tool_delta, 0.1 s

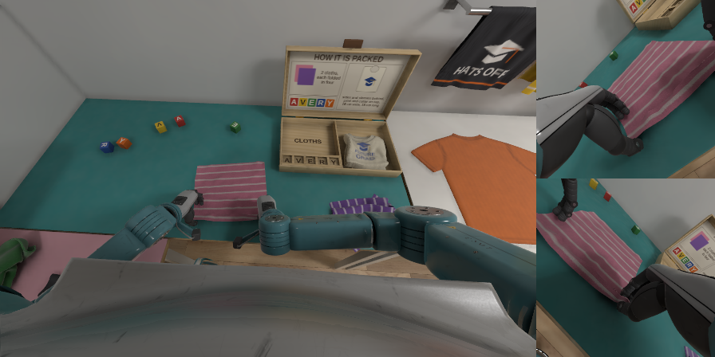R -10 617 213, -1 100 0, -8 0 100, 0, tips 15 44 122, 21 56 124, 4 54 124. L -228 615 230, 1 100 0, -5 0 -100, 52, tips 15 -14 124, 21 -81 125, 4 -81 125. Base. Head 3 60. Camera 1419, 0 87 50, 100 0 0

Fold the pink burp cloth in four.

R500500500t501508497i499492497m500498499 L500493493501500500486t500491500i500510500m500510500 B500500500
